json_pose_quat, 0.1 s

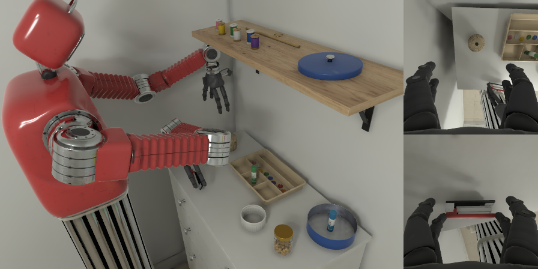R 393 93 61, 24 -5 -97, -21 -98 0, 126, tips 18 -74 147, 18 74 146, -18 59 150, -18 -59 150. L 597 263 253, 0 0 -100, 0 -100 0, 126, tips 18 74 147, 18 -74 147, -18 -74 147, -18 74 147. Camera 59 -841 902, 32 77 -55, 89 -44 -10
{"right": {"position": [0.393, 0.093, 0.061], "rotation": [0.014, 0.987, -0.102, 0.124], "gripper": 0.126, "thumb": [0.018, -0.074, 0.147], "index": [0.018, 0.074, 0.146], "middle": [-0.018, 0.059, 0.150], "ring": [-0.018, -0.059, 0.150]}, "left": {"position": [0.597, 0.263, 0.253], "rotation": [0.000, 1.000, 0.000, -0.001], "gripper": 0.126, "thumb": [0.018, 0.074, 0.147], "index": [0.018, -0.074, 0.147], "middle": [-0.018, -0.074, 0.147], "ring": [-0.018, 0.074, 0.147]}}

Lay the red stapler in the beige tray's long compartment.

{"right": {"position": [0.399, 0.079, 0.061], "rotation": [0.009, 0.993, -0.107, 0.050], "thumb": [0.018, -0.074, 0.146], "middle": [-0.018, 0.040, 0.152], "ring": [-0.018, -0.040, 0.152]}, "left": {"position": [0.598, 0.263, 0.253]}}
